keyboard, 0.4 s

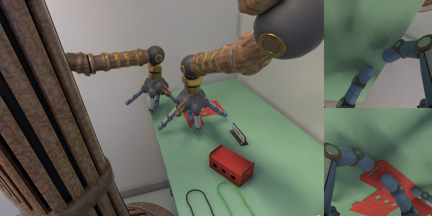R 60 558 754, -3 99 14, -16 -15 98, 25, tips 0 -22 163, 145 0 159, 0 22 163, -145 0 159. L -111 561 913, -16 99 3, -20 0 -98, 25, tips 0 23 163, 147 0 156, 0 -22 163, -146 0 157. Base. Camera 576, -7 52 85, 99 13 0

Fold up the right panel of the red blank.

R> d2 f2 L> a1 f9 w1 j1
